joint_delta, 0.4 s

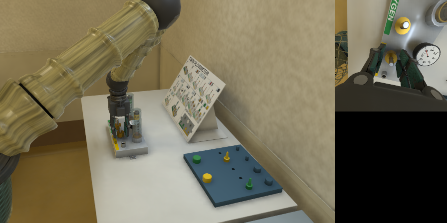R joints 120 10 41 105 -64 -46 15, 683 31 65, 1 0 -100, 83 -56 0, 39. Torso joints 691. Base. Camera -102 -822 743, 71 54 -45, 62 -78 3

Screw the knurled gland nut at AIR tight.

R500499500499501500499484 B500500500
